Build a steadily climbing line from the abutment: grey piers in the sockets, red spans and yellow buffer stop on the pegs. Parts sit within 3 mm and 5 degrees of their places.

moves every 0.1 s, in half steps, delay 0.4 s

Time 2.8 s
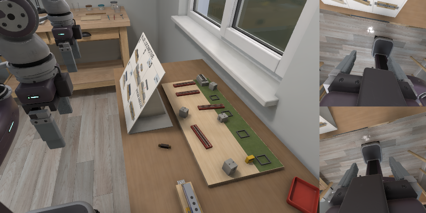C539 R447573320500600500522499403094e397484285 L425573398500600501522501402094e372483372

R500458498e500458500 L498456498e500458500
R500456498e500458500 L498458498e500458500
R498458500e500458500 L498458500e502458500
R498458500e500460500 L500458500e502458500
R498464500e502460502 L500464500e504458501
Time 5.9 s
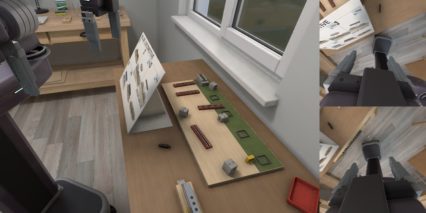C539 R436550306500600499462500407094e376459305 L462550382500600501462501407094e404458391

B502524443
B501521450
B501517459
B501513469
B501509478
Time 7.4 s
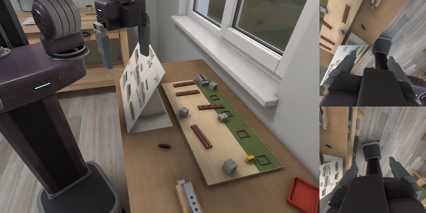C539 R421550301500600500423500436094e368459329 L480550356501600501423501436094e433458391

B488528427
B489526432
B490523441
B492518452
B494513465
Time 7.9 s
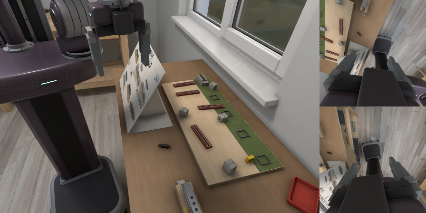C539 R409550306500600499410500457094e363459347 L479550345501600500410501457094e442458391

B496508479
hold
hold
hold
hold
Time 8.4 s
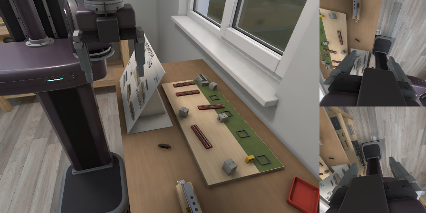C539 R400550313500600499403499476094e363459361 L477550337501600500403501476094e449458388

hold
L510498508500494500460
L523498517500488500460
L544498532500476500469
L563500547500464500500
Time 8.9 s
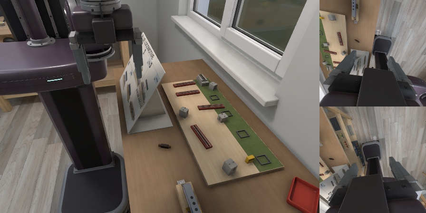C539 R399550313500600500403500477094e363459362 L476550336501600500403501477094e450458388

L576500554500456500500
L580502557500454498500
L581510559500454498500
L583524560500454498500
L580540557502454498500
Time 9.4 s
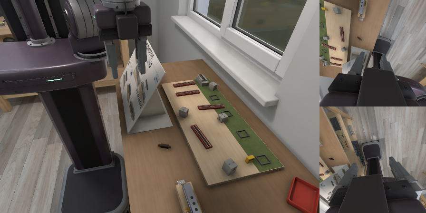C539 R399550313500600500403500477094e363459362 L487550343500600500409500458048e451458390

L574552553502456498500
L572562553502458498500
L571566551501460496500
L570570553501460496500
L572570553503460497500
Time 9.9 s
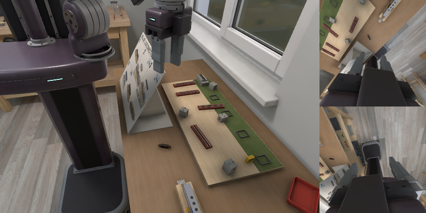C539 R399550313500600499403500477094e363459362 L506555357499600499432499427048e459459388

L572570553502458498500
L572572553500458498500
L572572553501458496500
L576574554503456497500
L576574556502456498500
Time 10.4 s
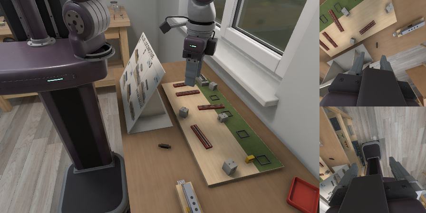C539 R399550313500600499403500477094e363459362 L528575371499600500467499406048e484470386

L576576556500456498500
L578576556501456496500
L576578554501456496500
L567580548501460496500
L551580538503470497500
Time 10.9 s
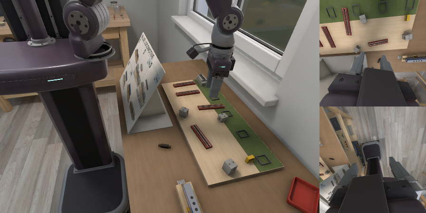C539 R399550313500600499403500477094e363459362 L548595386498600500506500400048e506487391

L530572523503482497500
L510558508
L500536502500498498500
L498516500
L500504500
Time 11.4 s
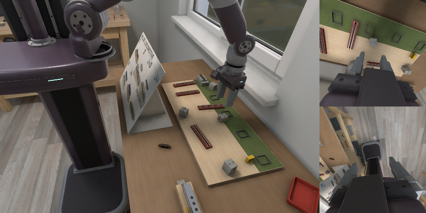C539 R399550313500600499403500477094e363459362 L564614397499600500537500407048e517506397

hold
hold
hold
hold
hold
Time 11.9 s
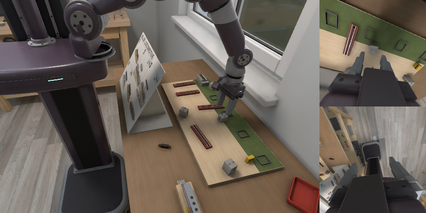C539 R399550313500600499403499477094e363459362 L566623398500600501540501409048e520514397

L496496501
hold
L496496499
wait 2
L502500502
L505504503
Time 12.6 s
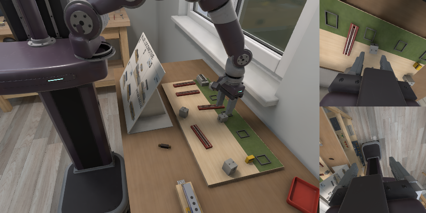C539 R399550313500600499403499477094e363459362 L565623398500600501540501408048e520513397

L506512501
L504518501
L502524500
L500528502
L498532502
L498530502
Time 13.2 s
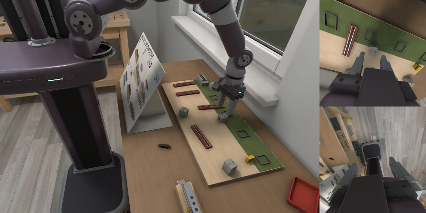C539 R399550313500600499403499477094e363459362 L567625398500600501540501408048e521516397

L498524500
L498514500498502498500
L498508500
L498502502500500500500
hold
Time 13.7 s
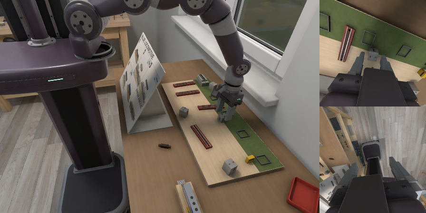C539 R399550313500600499403499477094e363459362 L567632399499600501540501408048e522522397

hold
hold
L498498500500500500469
hold
hold
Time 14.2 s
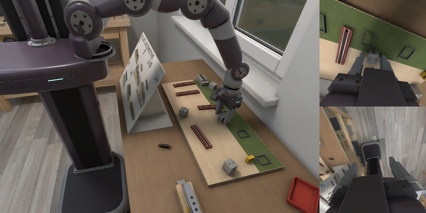C539 R399550313500600499403499477094e363459362 L567635399500600500540500408048e523524398

hold
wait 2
L498482510
L499466524500502498500
L498454557500508500500
L498450590500512500500
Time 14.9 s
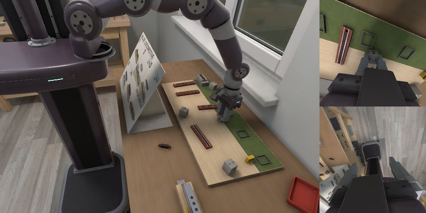C539 R399550313500600499403499477094e363459362 L567635398500600500540500408027e523525397

L497464612500512500500
L496484618500512500500
L499504615502514500500
L498518602504512501500
L497520569502508500500
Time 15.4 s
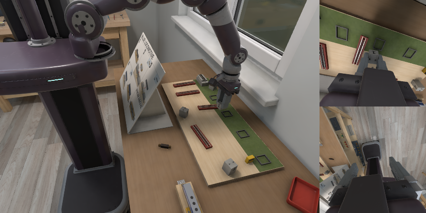C539 R399550313500600500403499477094e363459362 L567625416500600500533500406027e520517409

L498514536502504500500
L497508512
hold
hold
hold
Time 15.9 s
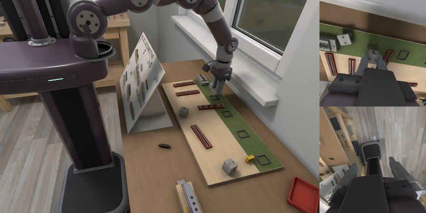C539 R399550313500600499403499477094e363459362 L567628437499600500525500403027e519523421

L498504500
L498512500
L498514500
L498512500
L498510500
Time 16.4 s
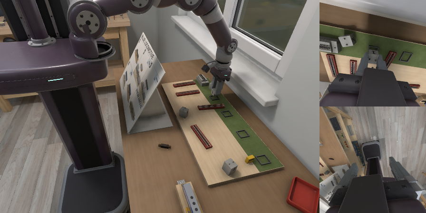C539 R399550313500600499403499477094e363459362 L567629438499600501525501403027e519525421

L498510500
L498508500
L498506500
L498504500
L498504500
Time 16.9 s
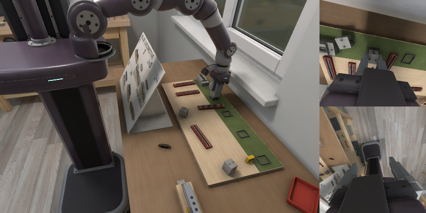C539 R399550313500600499403499477094e363459362 L567633438499600501525501403027e520528422

hold
L498500500
hold
hold
L498500500500502500513
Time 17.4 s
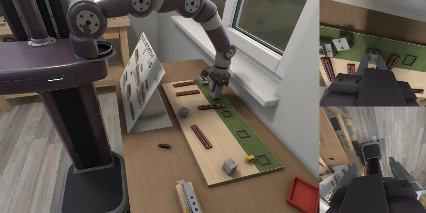C539 R399550313500600499403499477094e363459362 L567635438499600501525501403027e520529422

hold
hold
hold
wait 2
L498484500
L500472502500498500500
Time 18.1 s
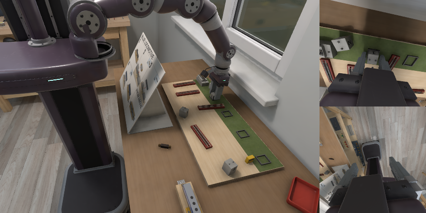C539 R399550313500600499403499477094e363459362 L567635438499600501524501403040e520530422

L500458516500490498500
L500450535498482498500
L500452555498472500500
L503462568500466500500
L501484568500466500500
L501502560500470500500
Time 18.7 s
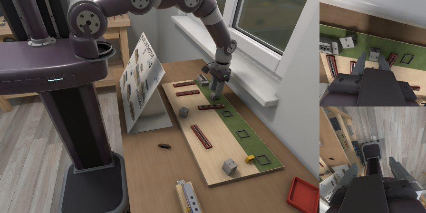C539 R399550313499600499403499477094e363459362 L567627442500600501530501405040e518524424

L500508539500480500500
L500506518
L499502504500498500500
hold
hold
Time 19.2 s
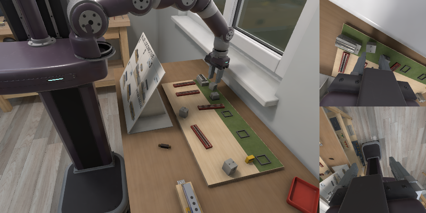C539 R399550313500600499403499477094e363459362 L567624457500600500554500416040e516526431

hold
hold
hold
L498498498
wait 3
L498504500
L498514500
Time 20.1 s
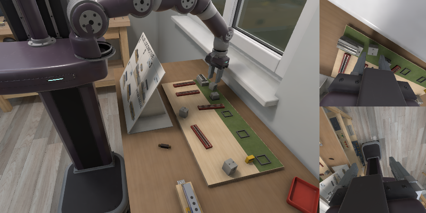C539 R399550313500600499403499477094e363459362 L568624458500600500556500417040e516529432

L498524498
L498528498
L496528499
L498526500
L496520499
L498510500
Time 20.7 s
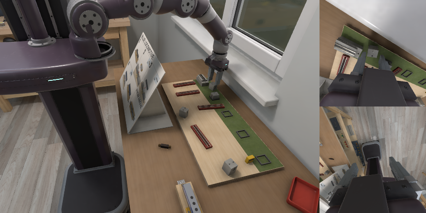C539 R399550313500600499403499477094e363459362 L568629458500600500556500417040e517533432

L498504500
hold
L498500498
L498498498500500500481
L498498500
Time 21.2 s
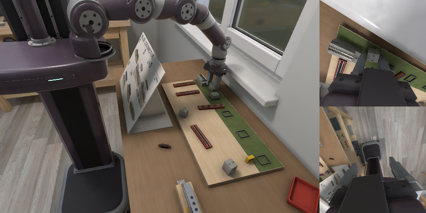C539 R399550313500600499403499477094e363459362 L568634458500600500556500417040e517538432

hold
hold
hold
hold
L499484496502504498500
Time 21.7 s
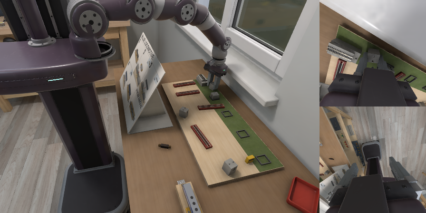C539 R399550313500600499403499477094e363459362 L568634458500600500556500417031e517538432

L499468487500512498500
L502454472500530500500
L503450458500546502500
L506460448500558502500
L504478444500562500500
L505492442500564500500
L506496444500564500500
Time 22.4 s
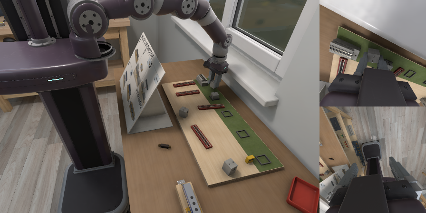C539 R399550313499600499403499477094e363459362 L568628454501600500542500409031e517529429

L504498444498564500500
L507496442498564500500
L504498444500564500500
L504498444500564500500
L506498444500562500500
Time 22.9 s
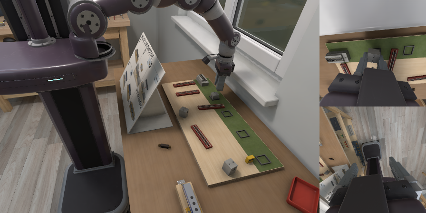C539 R399550313499600499403499477094e363459362 L570624440500600500485500401031e519523421

L506498444500562500500
L504498444500564500500
L504500444500564500500
L504510448500560500500
L504520454500554500500
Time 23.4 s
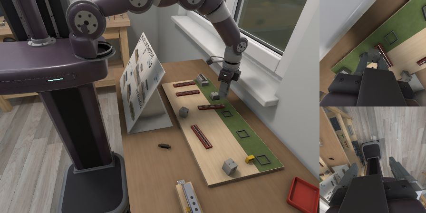C539 R399550313500600499403499477094e363459362 L572624426500600500437500422031e521522414

L503518468500536500500
L502512484500518500500
L499506496
hold
hold
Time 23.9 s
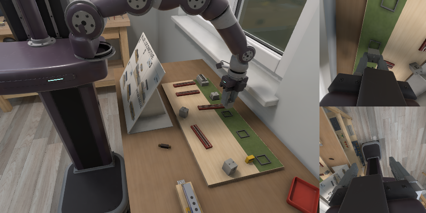C539 R399550313500600499403499477094e363459362 L574627411499600501404500471031e523525404

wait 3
L498498502
hold
hold
L498496502
hold
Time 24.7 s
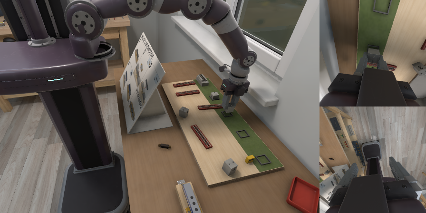C539 R399550313500600499403499477094e363459362 L574629410499600501403499475031e523526404

L498498500
L498504500500500498500
L498510502
L498514502
L498514502
L498510500
L498508500
L498508500
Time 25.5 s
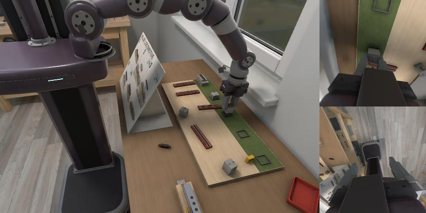C539 R399550313500600499403499477094e363459362 L574630410500600501403500475031e523527404

L498508500
L498504500
L498502502
L498502502
hold
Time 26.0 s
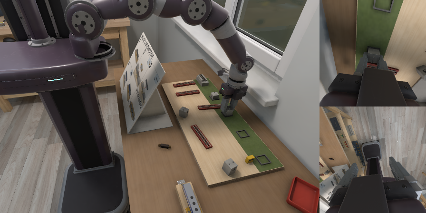C539 R399550313500600499403499477094e363459362 L575634410500600501403500475031e523530404

hold
L498498500500500500513
hold
hold
hold
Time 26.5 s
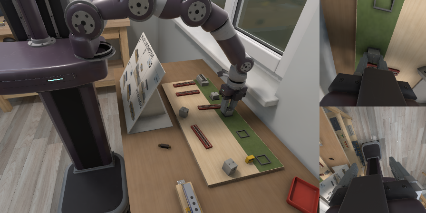C539 R399550313500600499403499477094e363459362 L575635410500600501403500475031e523531404

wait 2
L498484500
L496468501
L490450500500504500500
L478442499500510500500
L448448494498526500500
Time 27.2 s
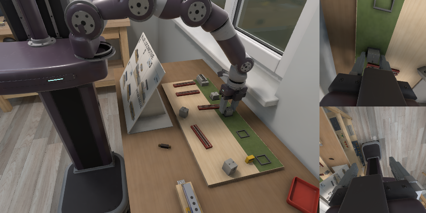C539 R399550313500600499403499477094e363459362 L575634410500600501403500475044e523531404

Re500502500 L416462491498542500508e478414499
L395478491498552502500
L388490489500556502500
L384498488500556502500
L384500488500556502500
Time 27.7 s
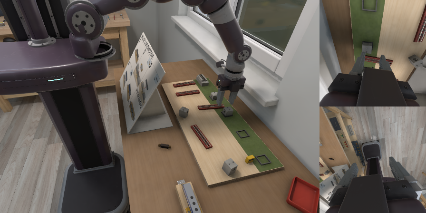C539 R399550313499600499403499477094e363459362 L564622409501600501400501493049e519512404

L392504490500554502500
L401506492500550502500
L431508495500534502500
L464506498500516502500
L486504499
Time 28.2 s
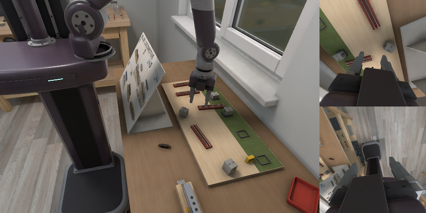C539 R399550313499600499403499477094e363459362 L535622406501600500410501543052e512499403

hold
L498498500500500500500
hold
L498500500
L500506500
